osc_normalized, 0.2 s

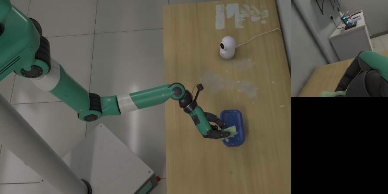R 495 -498 871, 54 -62 -57, -75 -66 0, 0, tips 23 50 151, 26 72 154, 9 56 78. Camera -73 -866 2396, 26 42 -87, 71 -70 -13

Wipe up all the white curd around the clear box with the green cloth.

[-0.049, -0.133, -0.020, 0.000, 0.000, 0.000, 1.00, 0.000, 0.000, 0.000, 0.000, 0.000, 0.000, 0.000, 0.000, 0.000]
